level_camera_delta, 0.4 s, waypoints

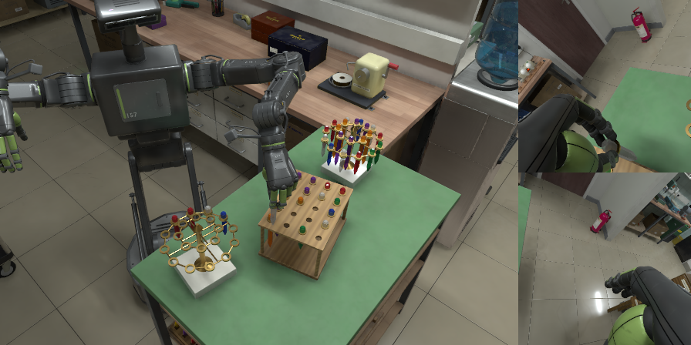R -594 653 776, 0 100 1, 25 1 -97, 96, tips 15 -12 123, 21 106 124, 4 106 125, -13 107 122, -28 104 102. L 39 777 725, -1 100 -1, -30 1 95, 10, tips 15 -34 124, 24 -59 126, 6 -60 125, -10 -42 59, -22 -40 54. Base. Camera 1067, 0 68 73, 100 0 0

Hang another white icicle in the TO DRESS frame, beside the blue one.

R499500500 L393516513500504500490t501493498i499504499m500503499r500500501l500500500 B500500500
